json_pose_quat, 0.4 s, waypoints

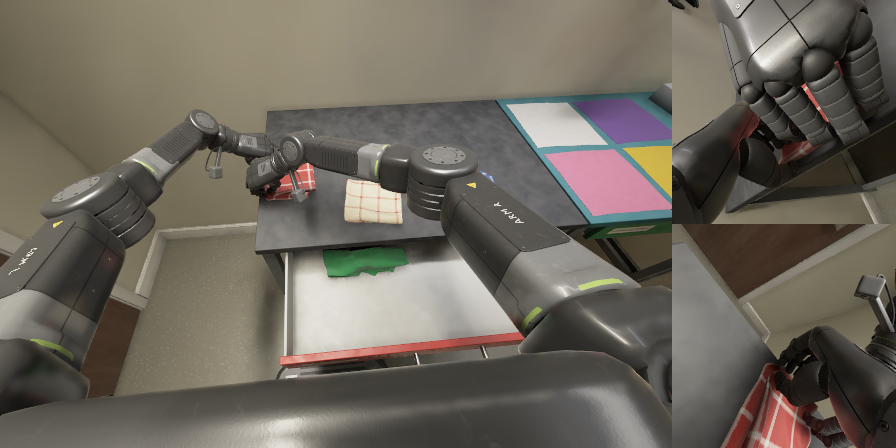R 562 150 855, 35 7 -93, -10 99 4, 5, tips 16 42 120, 21 61 124, 4 63 124, -12 62 121, -28 64 109. L 663 154 856, 33 -7 -94, -7 99 -10, 24, tips 15 -25 124, 20 -63 124, 4 -65 124, -12 -64 122, -28 -66 110. Base. Head -5 56. Camera 70 -3 1412, 54 -5 -84, -9 -100 0
{"right": {"position": [0.562, 0.150, 0.855], "rotation": [0.181, -0.046, 0.982, 0.028], "gripper": 0.005, "thumb": [0.016, 0.042, 0.120], "index": [0.021, 0.061, 0.124], "middle": [0.004, 0.063, 0.124], "ring": [-0.012, 0.062, 0.121], "little": [-0.028, 0.064, 0.109]}, "left": {"position": [0.663, 0.154, 0.856], "rotation": [0.167, -0.045, 0.984, -0.042], "gripper": 0.024, "thumb": [0.015, -0.025, 0.124], "index": [0.020, -0.063, 0.124], "middle": [0.004, -0.065, 0.124], "ring": [-0.012, -0.064, 0.122], "little": [-0.028, -0.066, 0.110]}, "base": [0.000, 0.000, 0.000], "head": [-0.087, 0.976]}

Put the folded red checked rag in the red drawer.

{"right": {"position": [0.563, 0.145, 0.853], "rotation": [0.180, -0.047, 0.982, 0.027], "gripper": 0.000, "thumb": [0.017, 0.048, 0.120], "index": [0.021, 0.055, 0.123], "middle": [0.004, 0.059, 0.123], "ring": [-0.012, 0.059, 0.121], "little": [-0.028, 0.060, 0.109]}, "left": {"position": [0.662, 0.145, 0.854], "rotation": [0.166, -0.042, 0.984, -0.043], "gripper": 0.007, "thumb": [0.016, -0.045, 0.119], "index": [0.020, -0.058, 0.123], "middle": [0.004, -0.062, 0.123], "ring": [-0.012, -0.062, 0.122], "little": [-0.027, -0.063, 0.110]}, "base": [0.000, 0.000, -0.001], "head": [-0.085, 0.976]}
